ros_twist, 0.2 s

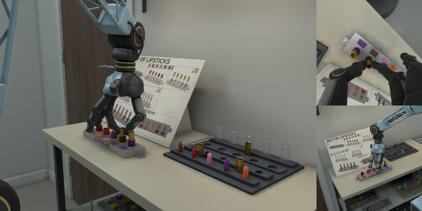R 536 218 63, -4 6 -100, -52 85 7, 8, tips 0 -17 174, 30 95 176, 0 15 177, -30 99 175. Camera -8 -517 327, 67 71 -21, 73 -69 0

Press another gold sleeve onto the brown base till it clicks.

twist: {linear: {x: 0.001, y: 0.001, z: -0.004}, angular: {x: 0.00, y: 0.00, z: 0.00}}
gripper: {position: 0.000}
thumb: {thumb_x: 0.000, thumb_y: 0.000, thumb_z: 0.000}
index: {index_x: 0.000, index_y: 0.000, index_z: 0.000}
middle: {middle_x: 0.000, middle_y: 0.000, middle_z: 0.000}
ring: {ring_x: 0.000, ring_y: 0.000, ring_z: 0.000}
